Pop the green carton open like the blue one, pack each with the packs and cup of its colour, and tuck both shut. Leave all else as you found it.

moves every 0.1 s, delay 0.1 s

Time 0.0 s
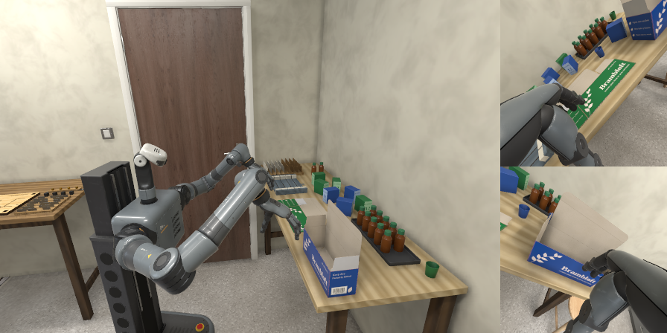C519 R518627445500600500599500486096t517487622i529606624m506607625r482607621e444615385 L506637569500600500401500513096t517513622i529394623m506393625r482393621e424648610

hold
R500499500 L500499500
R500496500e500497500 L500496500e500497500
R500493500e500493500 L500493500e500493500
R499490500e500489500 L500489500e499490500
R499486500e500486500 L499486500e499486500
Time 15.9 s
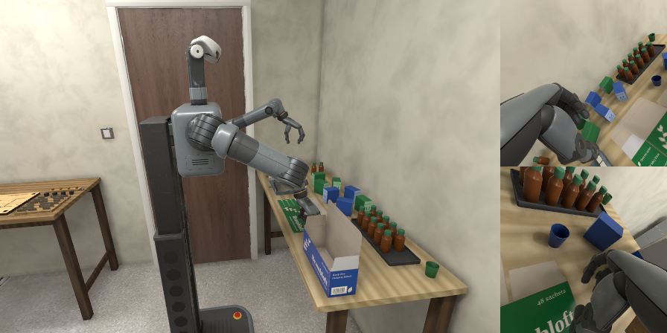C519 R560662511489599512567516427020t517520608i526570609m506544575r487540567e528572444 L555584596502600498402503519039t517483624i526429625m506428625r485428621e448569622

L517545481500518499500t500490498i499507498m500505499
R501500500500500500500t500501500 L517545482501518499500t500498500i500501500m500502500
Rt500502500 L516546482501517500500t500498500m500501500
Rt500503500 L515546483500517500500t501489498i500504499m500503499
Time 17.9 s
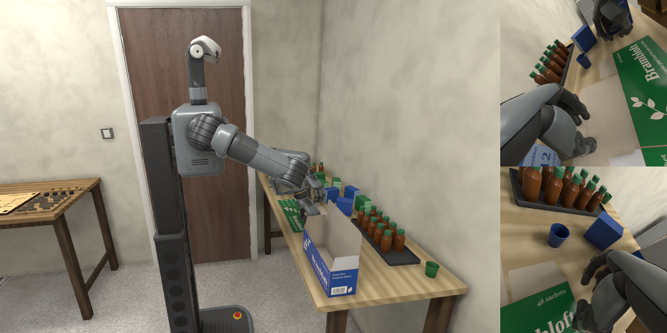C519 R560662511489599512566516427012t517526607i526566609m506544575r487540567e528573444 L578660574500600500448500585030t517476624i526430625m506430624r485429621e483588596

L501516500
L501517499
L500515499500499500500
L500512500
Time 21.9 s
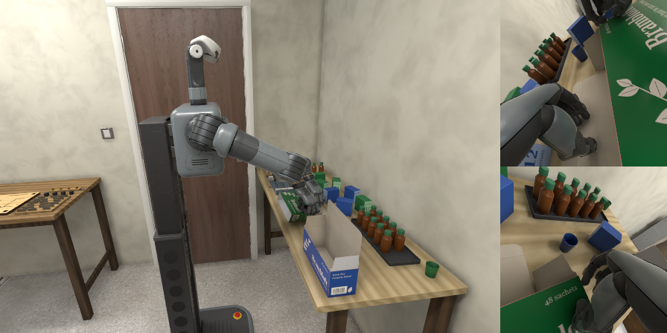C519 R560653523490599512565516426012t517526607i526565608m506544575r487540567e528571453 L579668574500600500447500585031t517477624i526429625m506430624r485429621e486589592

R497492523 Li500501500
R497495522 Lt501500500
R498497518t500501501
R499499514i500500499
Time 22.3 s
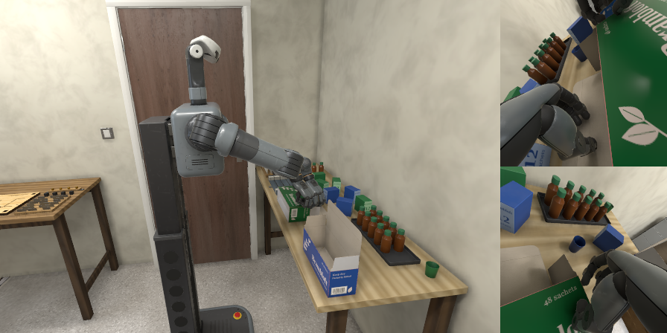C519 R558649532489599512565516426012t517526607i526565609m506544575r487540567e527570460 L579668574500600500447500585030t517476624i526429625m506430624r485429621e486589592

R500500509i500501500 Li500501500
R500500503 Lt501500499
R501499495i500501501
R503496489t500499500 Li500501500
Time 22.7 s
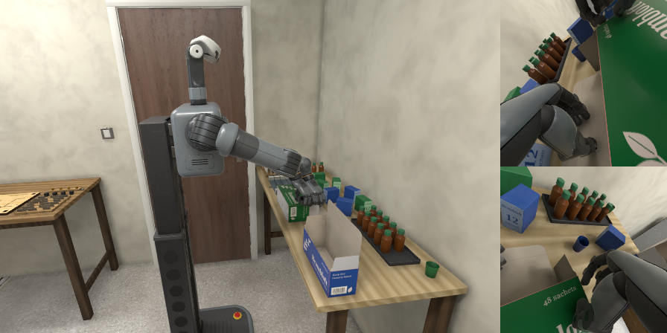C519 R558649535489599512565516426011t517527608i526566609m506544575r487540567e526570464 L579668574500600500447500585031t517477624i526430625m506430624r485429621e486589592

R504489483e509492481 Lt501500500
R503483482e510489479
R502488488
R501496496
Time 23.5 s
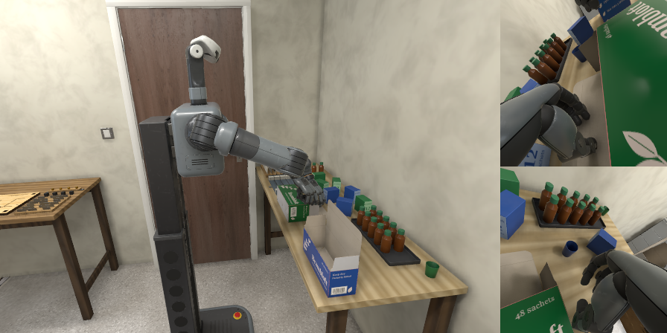C519 R559643528490599512565516426012t517527608i526566609m506544575r487540567e530567455 L579668574500600500447500585030t517477623i526430625m506430624r485429621e486589592

hold
R502501501
Lt499500500
hold
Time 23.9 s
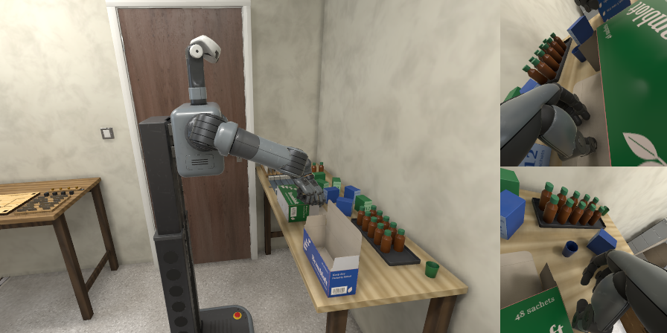C519 R559643528490599512565516426012t517527608i526566609m506544575r487540567e530567456 L579668574500600500447500585030t517476624i526430625m506430624r485429621e486589592

hold
R499492490500495500500 L499496501501499501500
R499483479500490499500 L499486501502497502500
R500474470500486499500 L502476500504492505500
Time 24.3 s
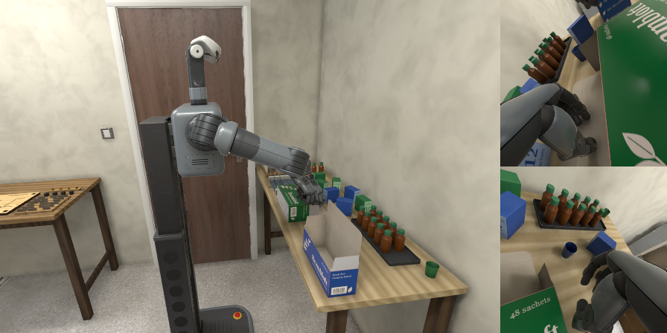C519 R559641525489599512569516430012t517527608i526566609m506544575r487540567e530566453 L579667574499600501446498584030t517476624i526430625m506430624r485429621e486589592

R499468463500483500500e508475452 L503472500506488508500
R501465460500482500500e505469449 L503472499507487510500
R503467459499482499500 L502474498507487510500
R505469458499482499500 L502477497507486509500
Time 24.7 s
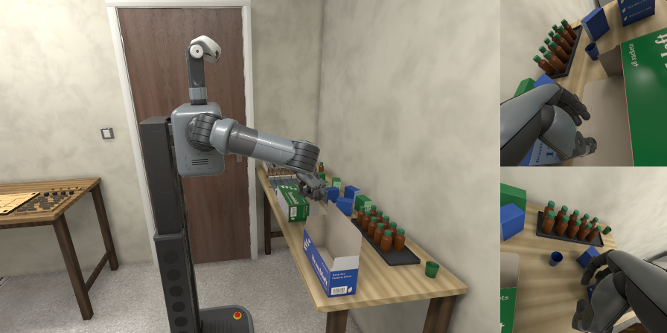C519 R559627509488599509585515449012t517527608i526566609m506544575r487540567e533556433 L579655574486599509434484573030t516476624i526430625m506430624r485429621e485587596

R507471458500482500500 L501480496507485509500
R508472457500482500500 L499482494506485509500
R508473455500483500500e474470449 L497484492506485509500
R507476453500483500500e468469451 L496488491506485509500
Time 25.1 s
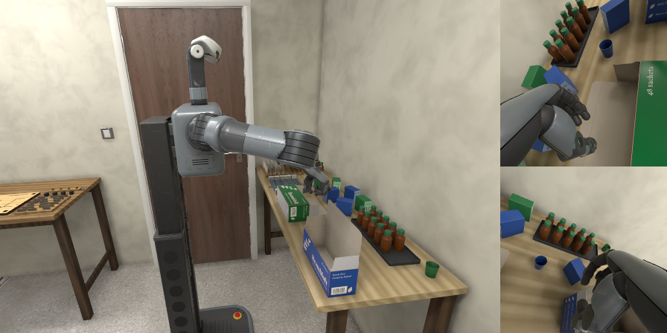C519 R561614490488599505596513474012t517527608i526566609m506544575r487540567e527544409 L579646573470594513423468554030t516476624i526430625m506430624r485430621e488584596

R508479452500482499500e461472453 L496492491505485509500
R508482452500482499500e457473458 L494496492504485509500
R507484452500482500500 L493498493504485509500
R505485452501482500500 L493500494504485509500
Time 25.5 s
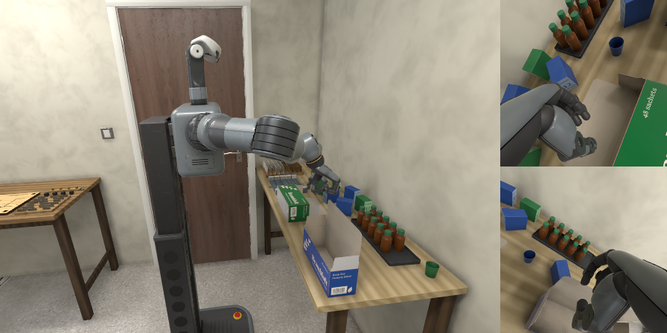C519 R564605469488599502599512501012t517527608i526566609m506544575r487540567e510532390 L576643569454588512418453533030t516476624i526430625m506430624r485430621e491583594

R503488452501482499500 L492503495503485509500
R501490452501482499500 L492504496503485509500
R499492453501482499500 L492506498503484510500
R497494454501482498500 L492507500502484510500
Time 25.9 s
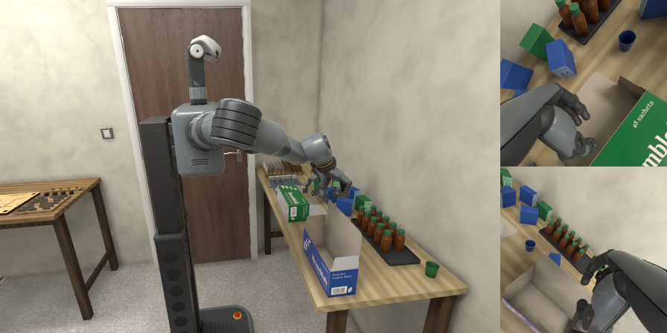C519 R565600448489599500595510528012t517527608i526566609m506544575r487540567e489522379 L572644567441580504420441511030t516476624i526430625m506430624r485430621e494583590

R494496455501482499500 L492507500502485509500
R491498456501481499500 L494506502502488507500
R489499458501481499500 L496504502501491506500
R487500458500481499500 L498502501501495504500
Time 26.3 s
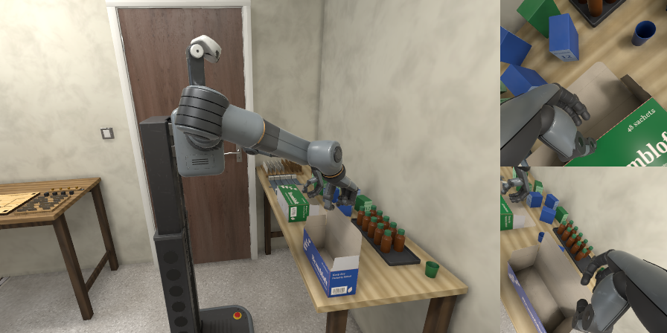C519 R561598428492600500584507553012t517527608i526566609m506544575r487540567e473516377 L569646567431572492428431493030t516476624i526430625m506430624r485429621e496584587

R485500460500481499500
R482501461501481499500e481501499
R479501463501481499500
R477501465501481499500
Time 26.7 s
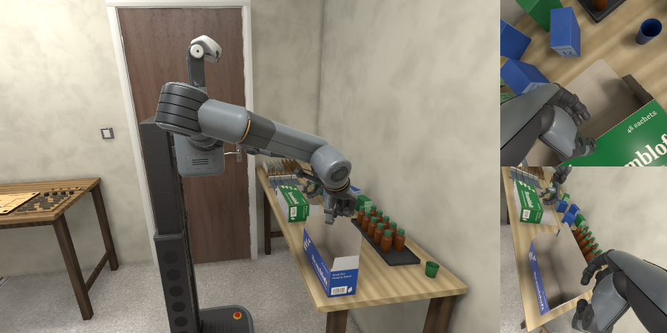C519 R554598411495600499567504574012t517527608i526566609m506544575r487540567e464514377 L568647567430570491430429491030t516476624i526430625m506430624r485429621e497584586

R475502465501481499500
R474501466501481499500
R473501468501482499500
R477501474501484499500
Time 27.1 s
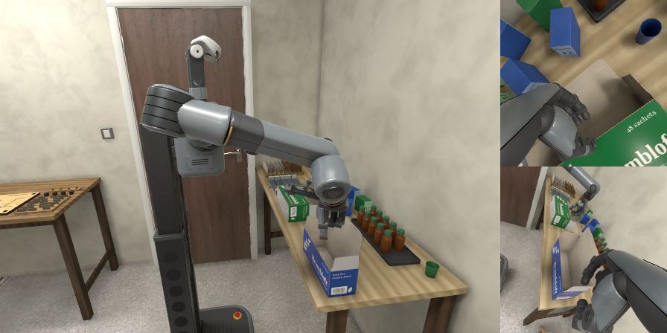C519 R543599396499600500544501590012t517527608i526566609m506544575r487540567e457514377 L568647567430571491430429491030t516476624i526430625m506430624r485429621e497584586

R483500481501488500500
R490500490500493501500
hold
hold
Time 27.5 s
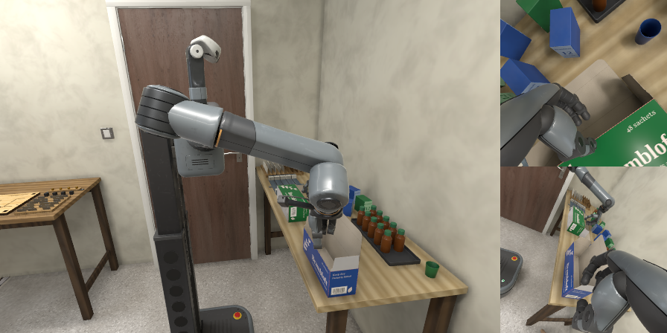C519 R537599389500600501531499595012t517527608i526566609m506544575r487540567e455515377 L568647566430571491430429491030t516476624i526430625m506430624r485429621e497584586

hold
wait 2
R499500499
hold
R499500500
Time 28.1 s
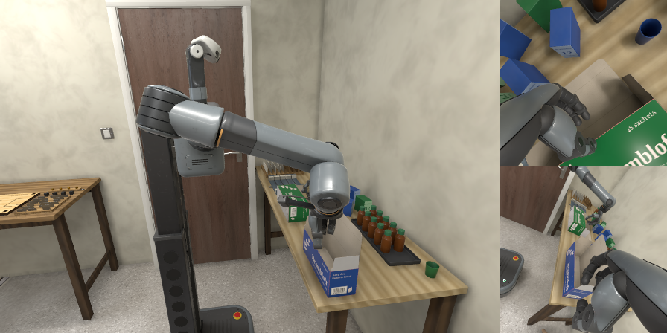C519 R537599389500600500531500595012t517527608i526566609m506544575r487540567e455515377 L568647567430571491430429491030t516476624i526430625m506430624r485429621e497584586

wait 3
Rt500497504i500504506m500500505
Rt499487512i501517514m500501520r500499513
Rt500476515i502531514m500522541r500509537
Rt500470510i503530507m500555542r497544552
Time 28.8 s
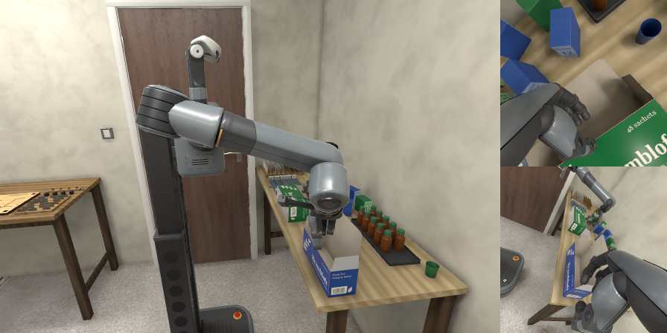C519 R537599389500600500531500595019t517522613i526573617m506543583r487539570e455515377 L568647567430571491430429491030t516476624i526430625m506430624r485429621e497584586

Rt500474502i502521500m500553526r495561539
Rm500535507r496550515
Rm500518500
Rr499512497
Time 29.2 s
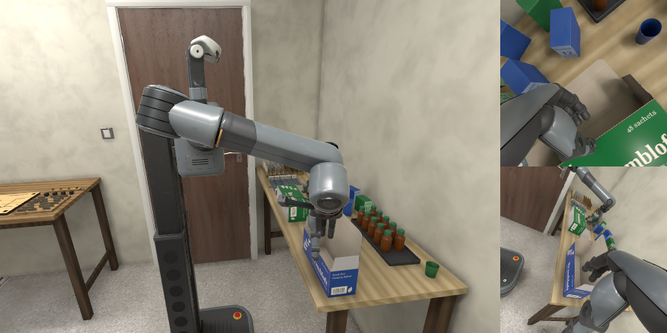C519 R537599389500600500531500595095t517490622i529606624m506598625r483595624e455515377 L568647567430571491430429491030t516476624i526430625m506430624r485429621e497584586

hold
hold
Rr500502500
hold
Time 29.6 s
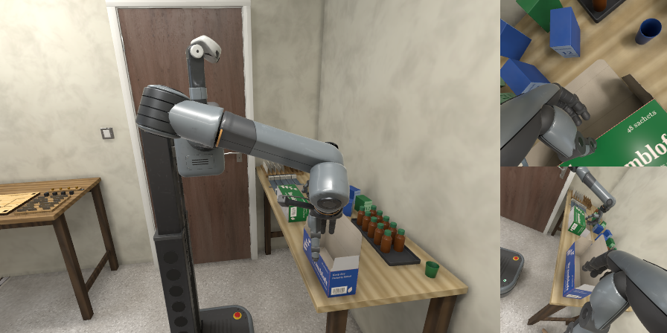C519 R537599389500600500531500595096t516488622i529606624m506607625r482607621e455515377 L568647567430571491430429491030t516476624i526430625m506430624r485430621e497584586

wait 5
L492500501t500496500i500504500m500504500r500504500
L485500501t500495500i499505500m500505500r500505500
L482500501t500495500i499506500m500505500r500505500
L483499501t500495500i499506500m500505500r500505500
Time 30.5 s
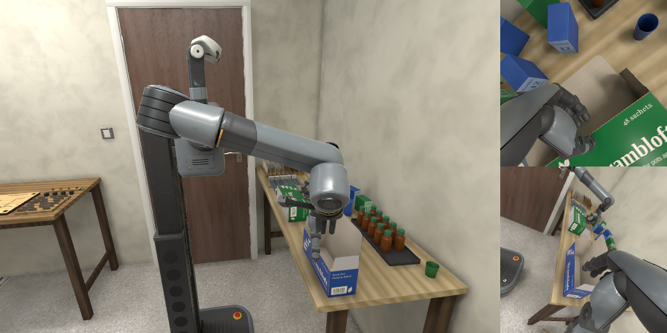C519 R537599389500600500531500595096t516488622i529606624m506607625r482607621e455515377 L564647567430571491430429491022t516473624i525434625m506434624r486433621e494585588

L483500501t500495500i499506500m500505500r500505500e485503513
L485500500t500495500i499506500m500505500r500505500
L491500500t500495500i499506500m500505500r500505500
Lt500495500i499507500m500505500r500506500
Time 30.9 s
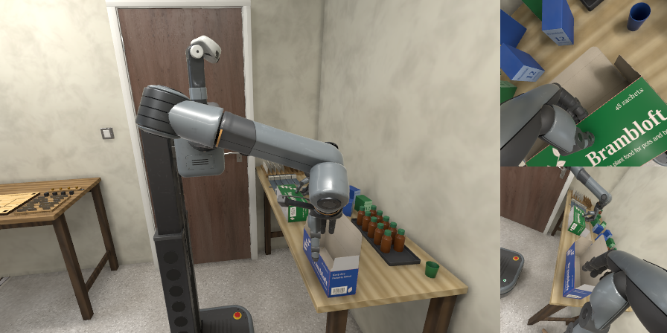C519 R537599389500600500531500595096t516488622i529606624m506607625r482607621e455515377 L557647567430571491430429491010t517467624i525441625m506440625r486439621e488587593

Lt500495500i500504500m500505500r501506500
L500500500t500500499i500501499m500505500r501506500
Lm500505500r500501499
Lt501492498i499506498m500500499r500503499
